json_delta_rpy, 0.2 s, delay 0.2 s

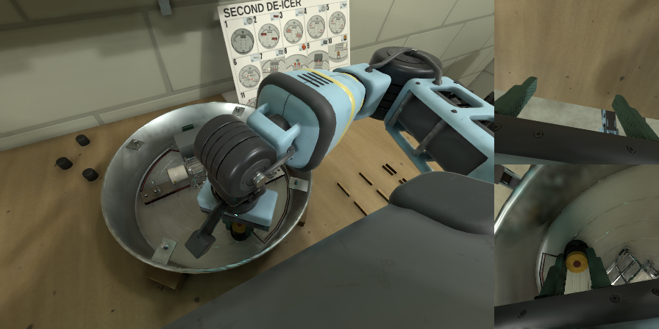R 333 -85 35, 0 0 -100, 68 73 0, 29. L 342 412 149, 0 -1 -100, 0 -100 1, 110. Base. Head -26 52. Camera 192 -33 414, 56 -27 -78, -43 -90 0

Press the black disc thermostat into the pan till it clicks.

{"right": {"position": {"x": 0.0, "y": 0.1, "z": -4.8}, "grip": 0.00}}
